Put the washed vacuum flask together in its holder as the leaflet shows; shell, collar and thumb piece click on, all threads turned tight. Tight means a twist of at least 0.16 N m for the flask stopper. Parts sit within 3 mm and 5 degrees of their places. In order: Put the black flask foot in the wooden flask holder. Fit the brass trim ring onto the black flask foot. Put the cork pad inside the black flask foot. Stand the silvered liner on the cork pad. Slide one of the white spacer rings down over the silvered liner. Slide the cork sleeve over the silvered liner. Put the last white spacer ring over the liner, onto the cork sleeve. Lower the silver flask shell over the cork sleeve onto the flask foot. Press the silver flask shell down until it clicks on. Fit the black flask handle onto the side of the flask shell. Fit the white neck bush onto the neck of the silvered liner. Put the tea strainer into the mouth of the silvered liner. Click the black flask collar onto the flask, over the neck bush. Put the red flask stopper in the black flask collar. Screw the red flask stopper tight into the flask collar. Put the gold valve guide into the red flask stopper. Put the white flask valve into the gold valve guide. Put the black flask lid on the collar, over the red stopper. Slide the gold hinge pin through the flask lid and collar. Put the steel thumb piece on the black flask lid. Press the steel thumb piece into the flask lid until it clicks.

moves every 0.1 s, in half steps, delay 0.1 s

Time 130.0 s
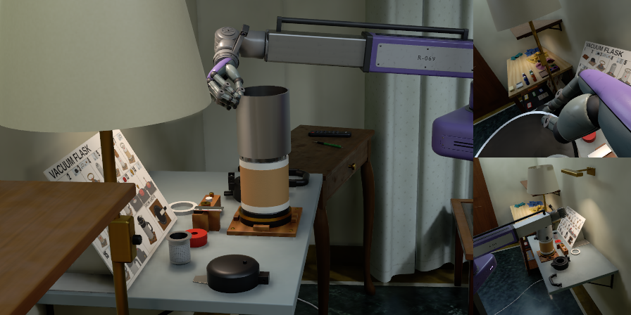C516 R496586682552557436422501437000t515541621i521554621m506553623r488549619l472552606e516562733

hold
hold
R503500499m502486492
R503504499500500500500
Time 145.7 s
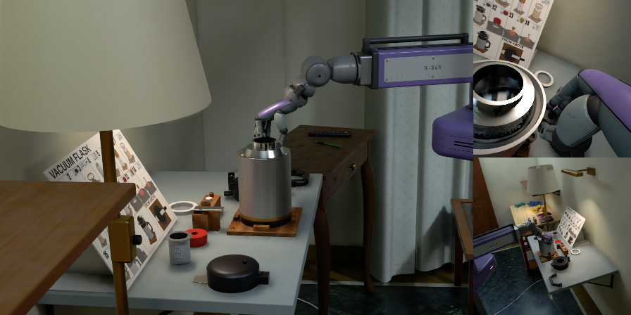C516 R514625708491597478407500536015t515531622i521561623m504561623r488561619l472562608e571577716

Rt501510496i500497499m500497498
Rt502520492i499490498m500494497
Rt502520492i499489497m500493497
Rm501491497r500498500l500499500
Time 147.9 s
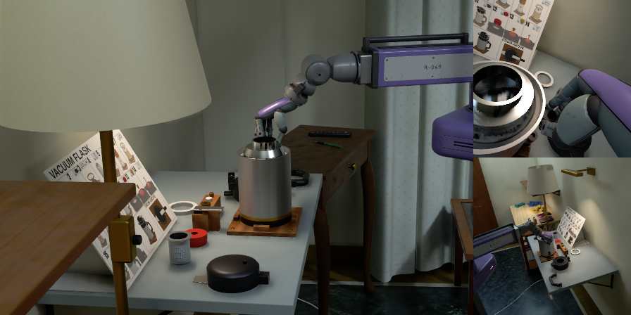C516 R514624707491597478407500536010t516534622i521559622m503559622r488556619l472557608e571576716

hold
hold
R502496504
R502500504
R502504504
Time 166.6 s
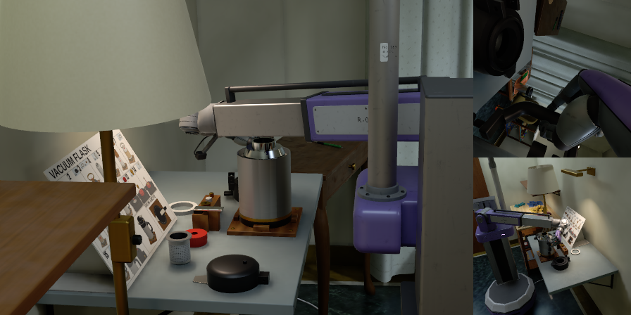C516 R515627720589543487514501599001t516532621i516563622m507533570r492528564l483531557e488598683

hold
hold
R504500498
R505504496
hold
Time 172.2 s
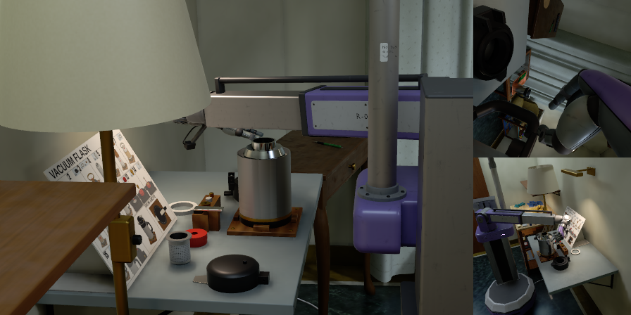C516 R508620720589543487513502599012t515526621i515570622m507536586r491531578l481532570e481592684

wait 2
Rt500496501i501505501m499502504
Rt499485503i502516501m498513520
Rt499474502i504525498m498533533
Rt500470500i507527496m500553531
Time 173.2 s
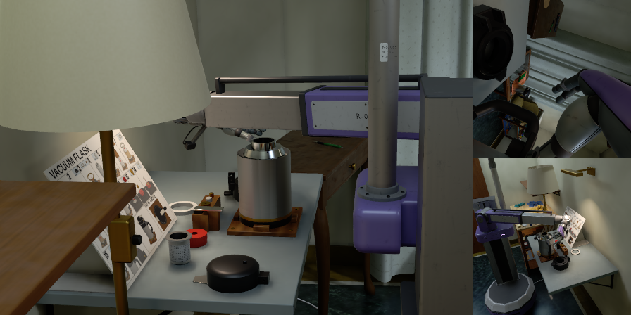C516 R508620720589543487513502599092t515491623i523602619m506595624r491531578l482532570e481592684

R498500499501500503500t501501499i500499500m500503499
R482508498502498511500t501502500
R464518496502498523500
R449528498501496532500
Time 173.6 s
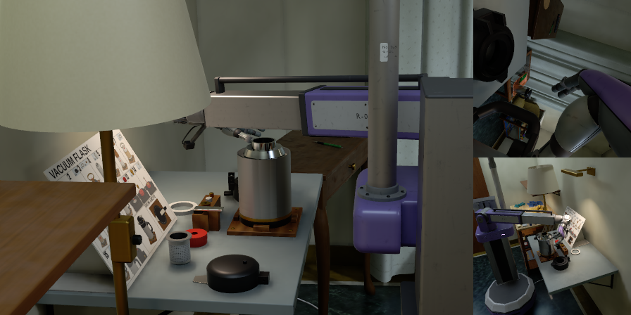C516 R506621720588545488513501599093t515491622i524602619m506604623r491531578l482532570e481592683

R440534497502496537500
R436538497503496540500
R434538496505496541500
R437538495505496541500
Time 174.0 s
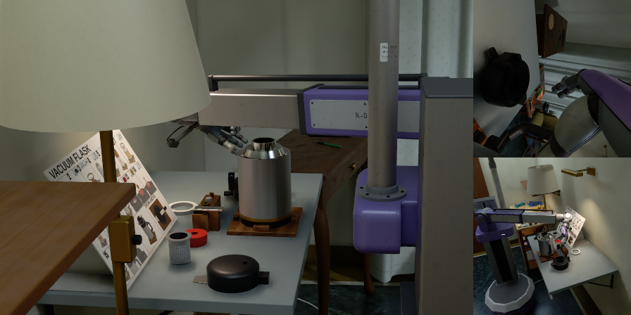C516 R494629720575565491510503599093t515492622i523602619m506603623r491531578l482532570e477590682

R437538495504496543500
R437540495504496543500
R437540498504496543500
R438540496504496543500
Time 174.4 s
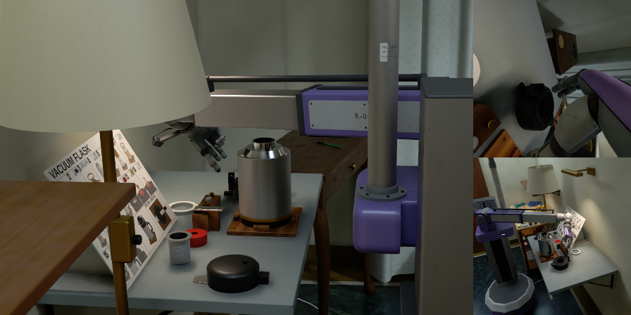C516 R479638719554584495507502600093t515492622i523602619m506603623r491531578l482532570e474590680

R438540496505496541500
R437542495505496541500
R438542496504496543500
R448546496504496543500
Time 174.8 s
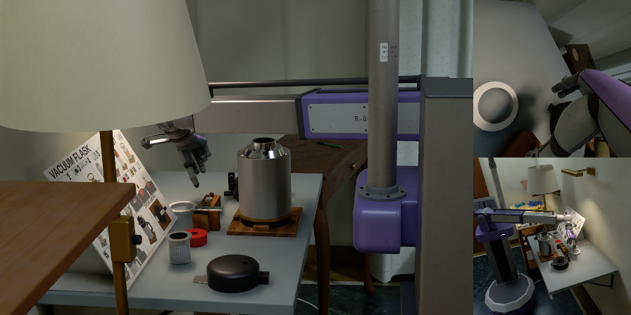C516 R465647719529596498504501600093t515492622i523602619m506603623r491531578l482532570e474594678

R462550497503496540500
R481552497503498528500
R496546500501498517500
R503528499
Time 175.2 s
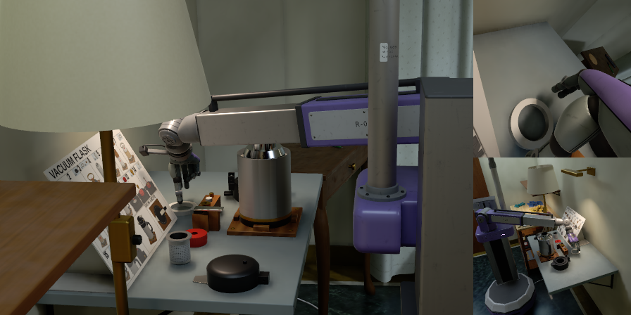C516 R455658719502600501502499600093t515492622i523602619m506603623r491531578l482532570e478605676

R504510500501500503500
hold
hold
hold
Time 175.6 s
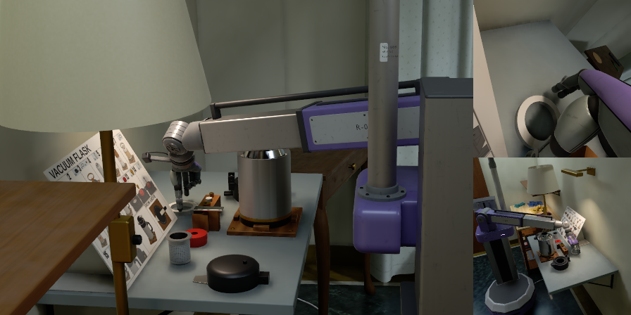C516 R455661719500600501501499600093t515492622i523602619m506603623r491531578l482532570e479606676

R500508500
R500516500
R500520500499498502500
R503518499
hold
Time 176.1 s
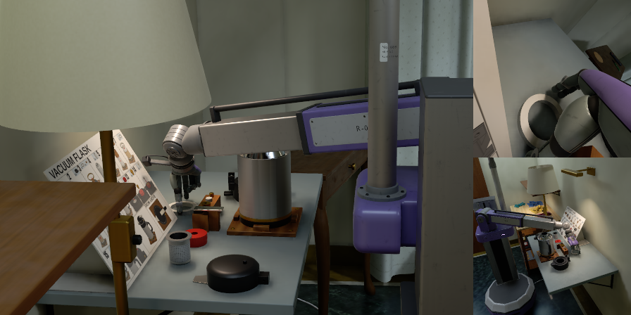C516 R455664719500600501501499600093t515492622i523602619m506603623r491531578l482532570e479609676

hold
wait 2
Rt500501500m500497500
Rt500504500i500497501m500494500
Rm500494500
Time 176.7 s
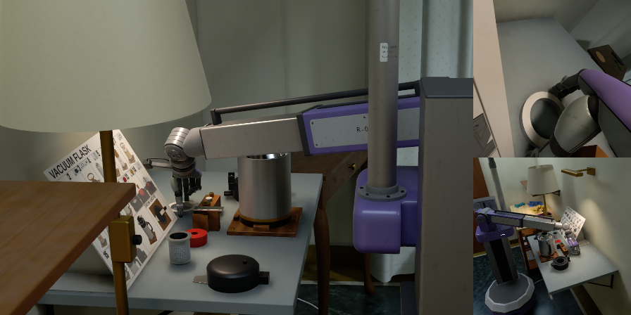C516 R455665719500600500501500600093t515492622i523602619m506603623r491531578l482532570e479610677

Rt499504500m500494500
Rt499504500i500498501m500494501
Rt500504500i500496502m500494501
Rt500504500i501500500m500495500
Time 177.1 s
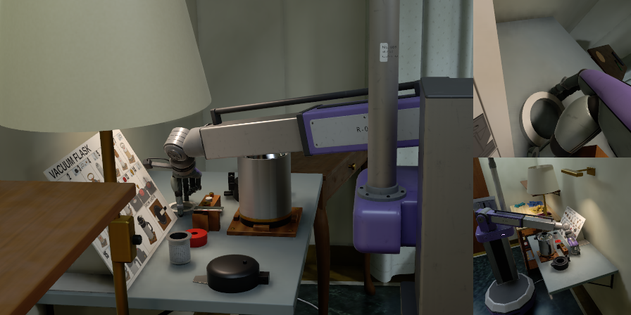C516 R455665719500600500501500600084t515497622i523599621m506594623r491531578l482532570e479610677

Rt500499500i500498501m500501500
Rt500499500i500496501
hold
Ri500495501
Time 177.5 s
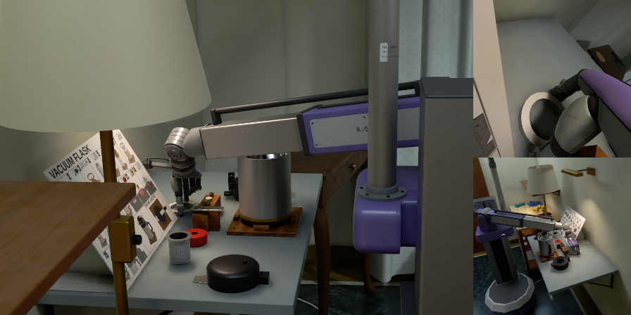C516 R455665719500600500501500600082t515497622i524595622m506594623r491531578l482532570e479610677

Ri500495501
Ri501500500
Rt500506501i500499500m500498500r500500499l501500500
Rt500511501i500497501m500496500r500499496l501500497
Rt501514501i499494501m500494500l502499496
Rt501512500i499493501r500499496
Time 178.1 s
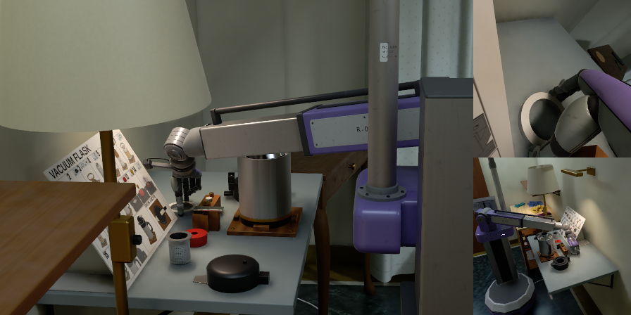C516 R455665719500600500501500600079t515499622i524593622m506593623r491531577l482532569e479610677

Ri499492501m500494500r500499496l502500496
Rr500499496l501500496
Rr500499496
Rr500499496l501499496
Rr500499496l501500496
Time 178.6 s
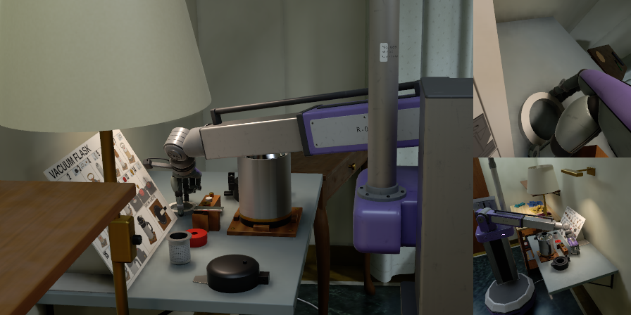C516 R455665719500600500501500600078t515499622i524592622m506592623r492529571l483531562e479610677

R502488501500498500500
R502470501500494500500r500499496l500500497
R501444498502484501500
R501424498500472500500r500500496
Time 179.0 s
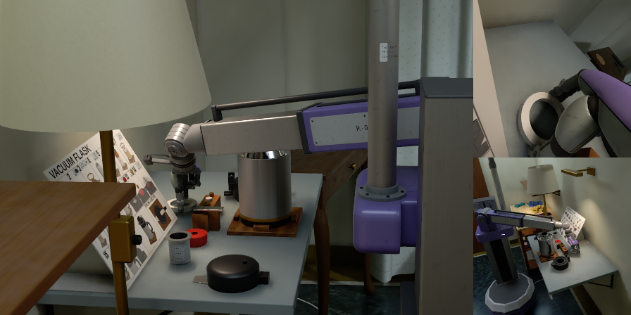C516 R455660719500600501495499600078t515500622i524592622m506592623r492528567l483531558e481605677

R503412499500466500500
R506412499500464500500
R509418496500462500500
R514424497500462500500r500501497
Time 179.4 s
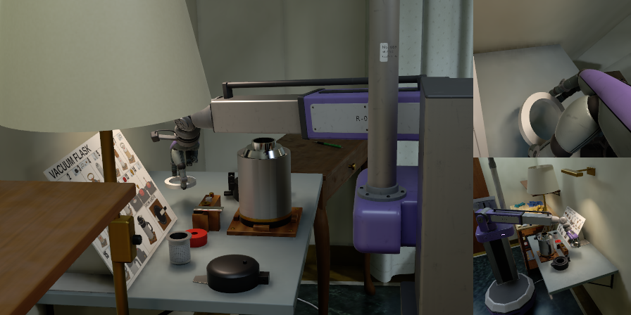C516 R456643719500600501470499595078t515500622i524592622m506592623r492528565l483531557e488590678

R521434497499464502500
R527440496499462502500
R530446493499462502500
R534450491500462500500
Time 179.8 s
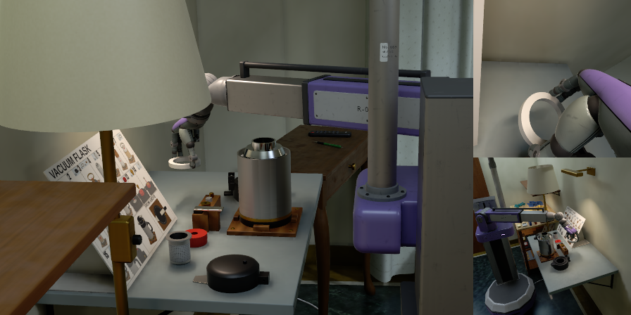C516 R460631718500600500449499586078t515500622i524592622m506592623r492529564l483531557e496582679

R538452489500462500500
R544454487500462500500
R546456484499464502500
R552458478499464502500
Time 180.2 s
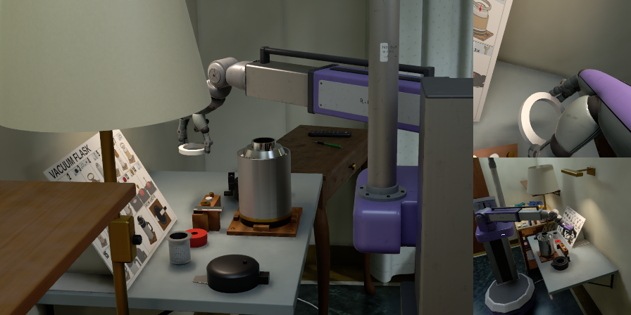C516 R467622716499600501428499569078t515500622i524592622m506592623r492529564l483531557e507574681

R560458469498464499500
R571458460498464499500
R581458452498464499500
R585460445498466499500
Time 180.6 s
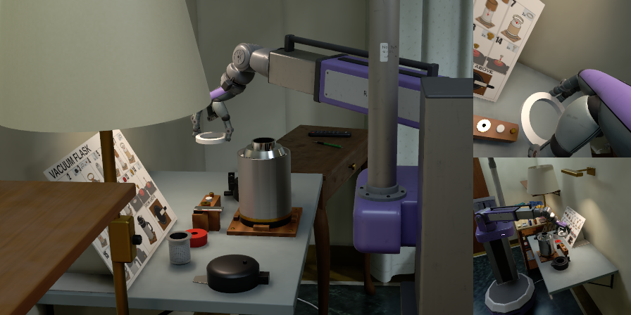C516 R480614709499600500412499548078t515500622i524592622m506592623r492529564l483531557e521567680

R587460442498466499500
R590460441498466499500
R590462441498466499500
R587464442498466499500
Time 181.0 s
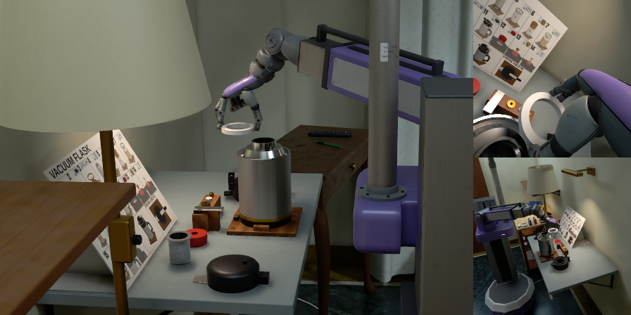C516 R497606697499600501403499526078t515500622i524592622m506592623r492529564l483531557e539560674

R573478452498468499500
R549506467497472498500
R527528484497478498500
R512536493
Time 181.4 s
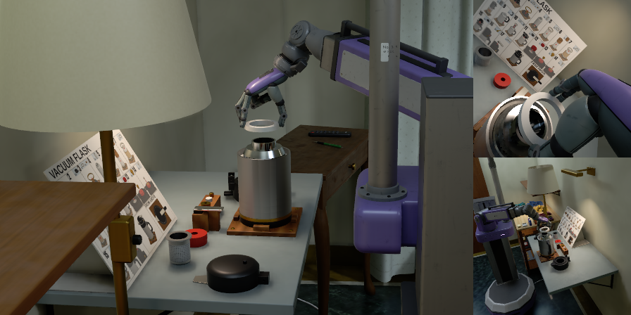C516 R510604688499600500400499504078t515500622i524592622m506592623r492529564l483531557e552558670

R507528497498494499500
R503512499
hold
hold
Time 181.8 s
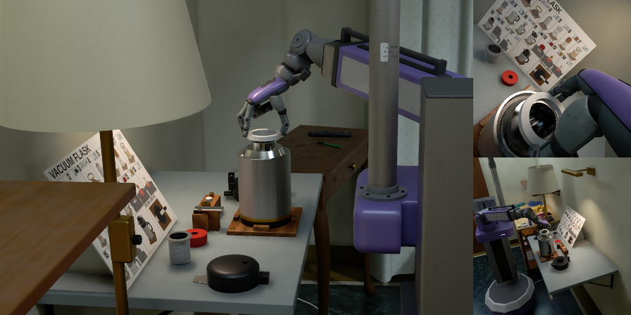C516 R510608688499600499400499500078t515500622i524592622m506592623r492529564l483531557e553562671

hold
R501502498501502498500
R500506500
R500508500
R500508500
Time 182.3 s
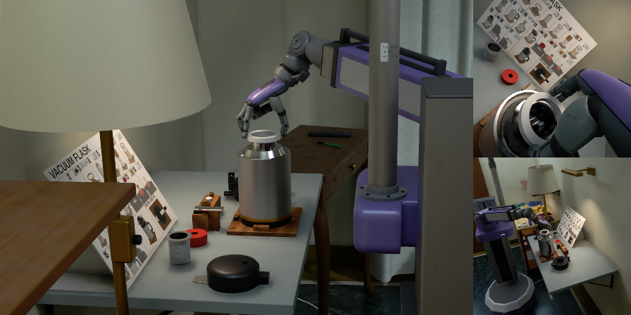C516 R510609688500600500400500501078t515500622i524592622m506592623r492529564l483531557e552563671

R503508499
R503506499
hold
hold
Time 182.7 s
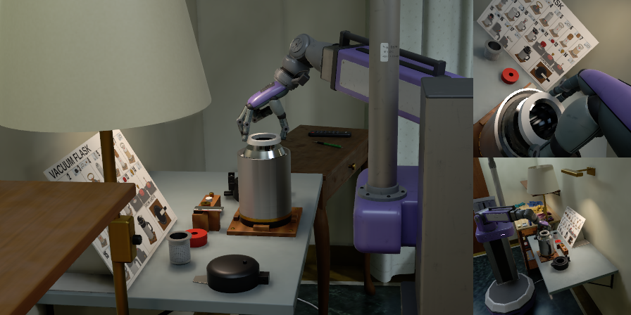C516 R510611688500600500400500501078t515500622i524592622m506592623r492529564l483531557e552564671

hold
R501506498
R501514498
R503516499
R503512499
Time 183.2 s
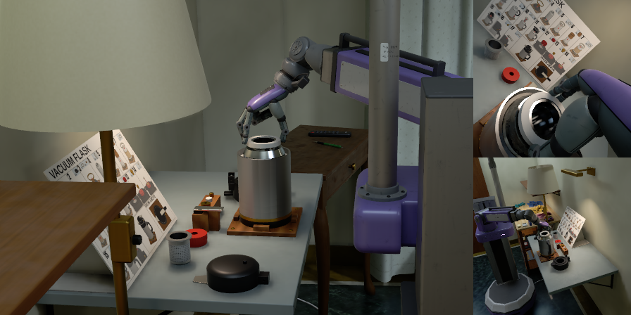C516 R510614688500600500400500501078t515500622i524592622m506592623r492529564l483531557e552566671

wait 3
R503500499t500509501i499495501m501496500r500500499
Rt500503500i500498500m500499500
Rt500499500i500501500m500501500r499500500l499500500
Rr499500500l499500500
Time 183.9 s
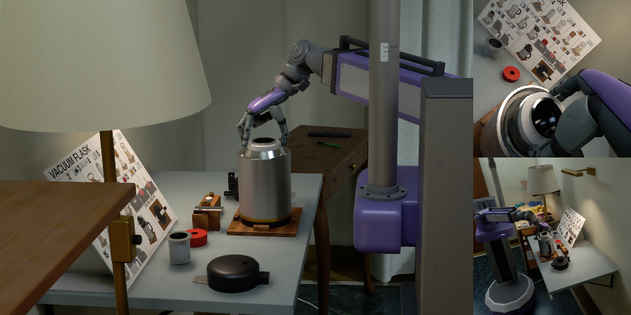C516 R510615688500600500400500501080t515498622i524594622m506594623r492529564l482531556e552567671

Rt500499500m500501500r500500499l501500500
Rt500499500i500501500m500501500r501500500l501500500
Rt500497500i500503499m500503500
Rt500492500i500507498m500506500r500500503l500500502
Rt500494500i500507498m500506500r499499506l500500508
Rt500497500i500504499r499501509l500500506
